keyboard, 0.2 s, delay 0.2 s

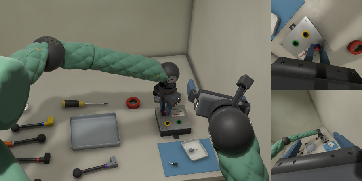R 197 696 798, 1 31 95, 97 22 -8, 110. L 135 1281 1334, 0 100 0, -72 0 69, 20. Camera 1340, 0 66 75, 100 -1 0

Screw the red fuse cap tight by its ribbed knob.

L> q24
